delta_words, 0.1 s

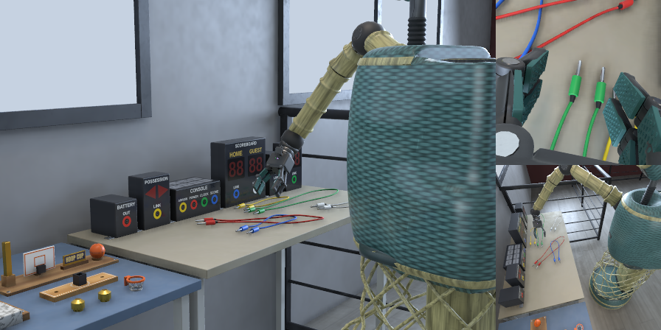R 66 431 2237, -43 69 -59, -80 1 60, 70. Base. Camera 515, 0 15 99, 100 0 0

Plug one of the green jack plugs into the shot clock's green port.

R left 7 down 7 near 5 ccw 1 close 40 B500500500
